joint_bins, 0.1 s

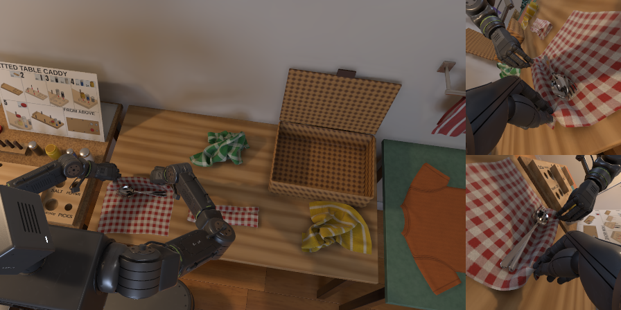R joints 31 31 -58 80 72 -48 -69, 481 -85 44, 22 0 -98, -2 100 -1, 0, tips 11 38 105, 19 41 105, 4 44 107, -10 38 102, -23 40 92. L joints 27 36 -57 87 67 -41 -57, 465 101 46, 22 0 -98, -14 99 -3, 0, tips 12 -34 105, 18 -43 106, 4 -43 106, -11 -39 103, -23 -40 92. Torso joints 854. Base. Camera -51 -435 1420, 45 6 -89, 15 -99 1

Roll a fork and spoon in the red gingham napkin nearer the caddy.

125 131 128 134 122 132 131 0 128 128 128 128 128 128 128 128 128 128 128 128 128 128 128 124 130 129 134 119 132 133 0 128 128 128 128 128 128 128 128 128 128 128 128 128 128 128 128 128 128 128
